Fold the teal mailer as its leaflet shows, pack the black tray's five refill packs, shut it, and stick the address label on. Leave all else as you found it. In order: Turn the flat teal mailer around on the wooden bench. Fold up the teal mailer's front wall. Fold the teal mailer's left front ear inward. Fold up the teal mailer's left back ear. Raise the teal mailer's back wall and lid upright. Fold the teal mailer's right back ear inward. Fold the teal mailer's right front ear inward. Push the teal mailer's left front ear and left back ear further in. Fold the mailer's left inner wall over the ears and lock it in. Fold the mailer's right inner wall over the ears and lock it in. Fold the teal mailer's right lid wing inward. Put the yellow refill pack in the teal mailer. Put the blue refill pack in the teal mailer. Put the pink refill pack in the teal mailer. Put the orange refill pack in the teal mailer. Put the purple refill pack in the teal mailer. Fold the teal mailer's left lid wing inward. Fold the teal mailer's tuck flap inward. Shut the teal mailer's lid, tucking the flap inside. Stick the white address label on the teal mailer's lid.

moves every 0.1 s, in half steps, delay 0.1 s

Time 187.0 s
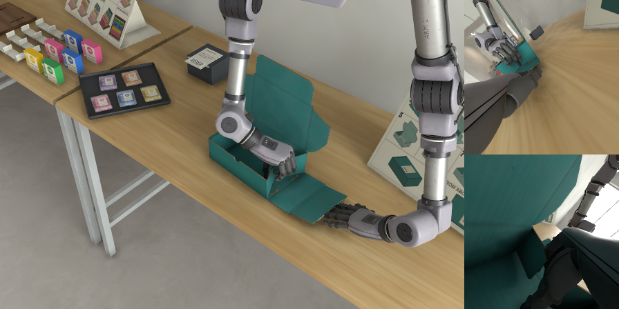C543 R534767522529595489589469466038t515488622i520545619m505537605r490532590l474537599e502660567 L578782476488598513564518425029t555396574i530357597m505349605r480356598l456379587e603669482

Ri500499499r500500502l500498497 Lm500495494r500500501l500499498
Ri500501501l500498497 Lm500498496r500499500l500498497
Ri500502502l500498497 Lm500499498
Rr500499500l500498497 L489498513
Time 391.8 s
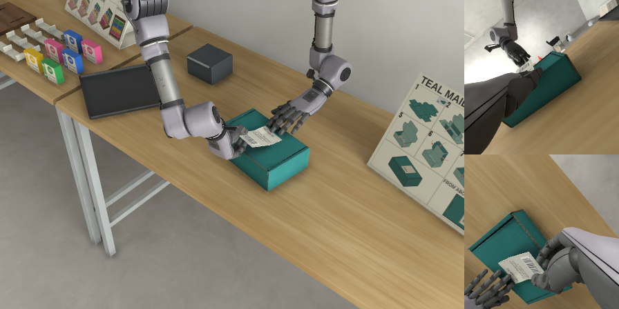C543 R504746536554531578482595475019t515530625i522564625m505564626r489540566l473538560e446649548 L542768571476595479573532561030t556396574i530356597m505346602r480356598l456378586e565653602

Lr501504505
hold
Lr501504504
Ri500499499 Li500502502m500517515
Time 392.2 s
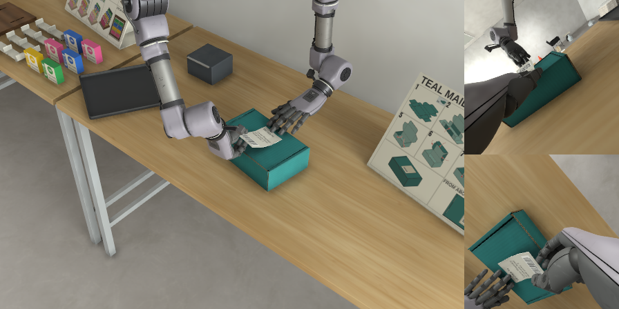C543 R504746536554531578482595475019t515530625i522564626m505564626r489540566l473538560e445649548 L542768571476595479573532561030t556396574i530356597m505346602r480356598l456378586e565653602

hold
hold
Lr501504505
hold
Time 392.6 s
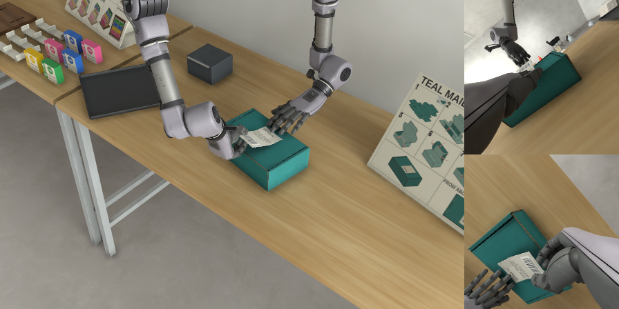C543 R504746536554531578482595475019t515530625i522564625m505564626r489540566l473538560e446649548 L542768571476595479573532561030t556396574i530357597m505347602r480356598l456378586e565653602

Lm500517516r501503504
hold
L504504502
L504494502r501503503
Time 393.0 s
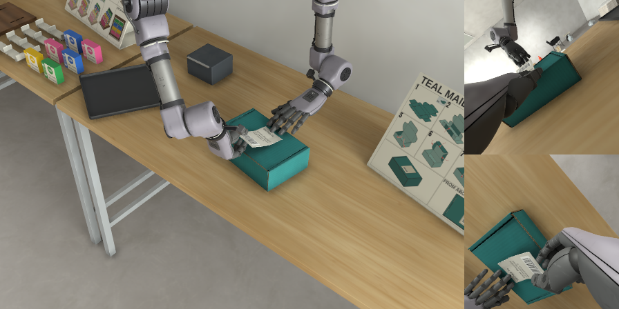C543 R504746536554531578482595475019t515530625i522564625m505564626r489540566l473538560e446649548 L542767571476595479573532561029t556396574i530358598m505348604r480357600l456378586e564653603

L506488505
L509482508i500499499m500516513r501502502
L513478511m500512509r500498497
L514476512505502496500m500508506r500497496
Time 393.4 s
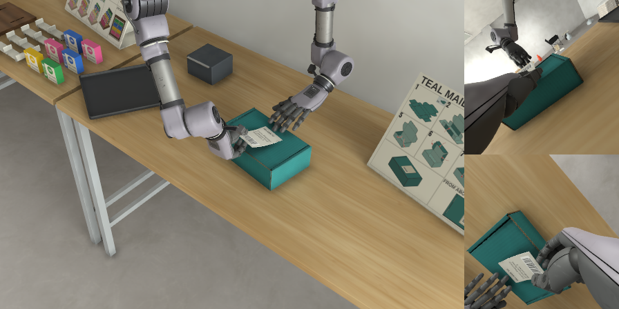C543 R504746536554531578482595475019t515530625i522563625m505564626r489540566l473538560e445649548 L544762573478596481574529561023t556396574i530357597m505360614r480358600l456378586e564648607

L512484509m500502501
Lm500493494
Ri500501501 L500498500m500487489r500499500
Lm500488489
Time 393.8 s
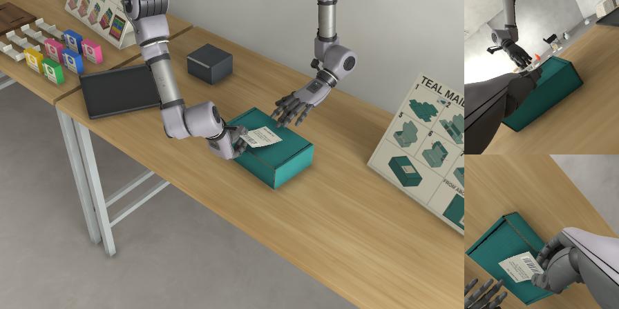C543 R504746536554531578482595475019t515530625i522564625m505564626r489540566l473538560e445649548 L545761574479596482574528561026t556396574i530357597m505354609r480355597l456378586e564646610

Lm500493493
hold
hold
R506500498i500499499 Lm500499499
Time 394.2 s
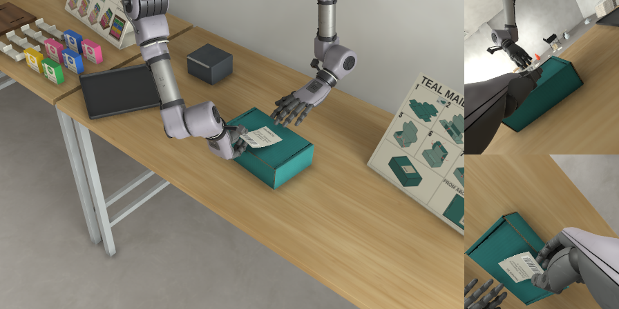C543 R504746536554531578482595475019t515530625i522564626m505564626r489540566l473538560e445649548 L545761574479596483574528561029t556396574i530357597m505347602r480355598l456378586e564646610

R511500495
R515498494
R515498497
R516500501
